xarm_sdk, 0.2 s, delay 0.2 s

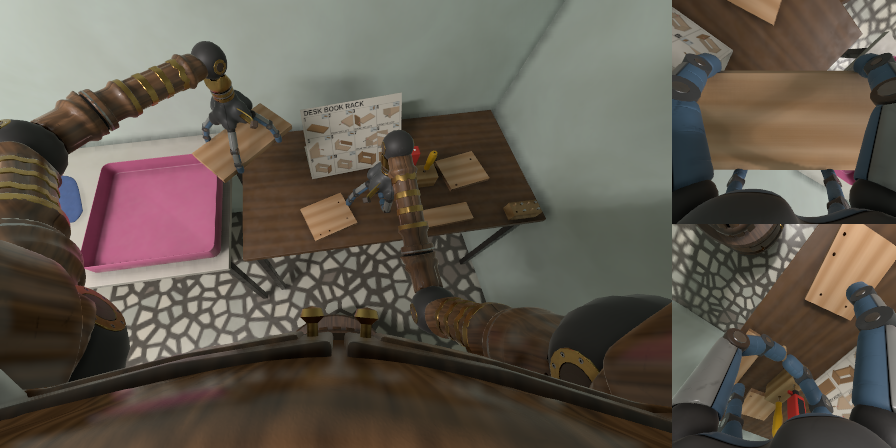R 599 -149 216, 0 0 -100, 100 9 0, 1, tips 0 -10 162, 116 0 177, 0 11 161, -115 0 177. L 750 326 338, 0 0 -100, -100 -9 0, 195, tips 0 121 170, 117 5 173, -8 -115 173, -116 -7 173. Base. Camera 104 2 1079, 42 1 -91, 2 -100 0
right.set_servo_cartesian([599.3, -148.6, 215.9, -180.0, 0.2, 95.0])
right.set_gripper_position(6)
right.move_thumb(0.0, -10.2, 162.2)
right.move_index(115.5, 0.0, 177.0)
right.move_middle(0.4, 10.9, 160.8)
right.move_ring(-115.4, 0.0, 177.3)
left.set_servo_cartesian([750.1, 325.6, 338.0, 180.0, 0.0, -84.6])
left.set_gripper_position(850)
left.move_thumb(0.0, 121.2, 170.3)
left.move_index(116.6, 5.0, 172.6)
left.move_middle(-8.2, -115.0, 173.2)
left.move_ring(-115.7, -7.4, 173.0)
base.move(0.0, 0.0, 0.0)

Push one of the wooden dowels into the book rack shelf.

right.set_servo_cartesian([596.3, -147.2, 217.7, -180.1, 0.3, 95.0])
right.set_gripper_position(0)
right.move_thumb(0.0, 10.3, 143.1)
right.move_index(115.2, 0.0, 177.1)
right.move_middle(-0.5, -18.1, 132.1)
right.move_ring(-115.5, 0.0, 176.5)
left.set_servo_cartesian([746.8, 327.3, 341.7, 180.1, 0.0, -84.7])
left.move_thumb(-6.0, 88.1, 179.3)
left.move_index(75.5, -24.0, 179.6)
left.move_middle(23.8, -77.0, 179.2)
left.move_ring(-75.7, 24.6, 178.9)
base.move(-0.8, 0.3, 0.0)
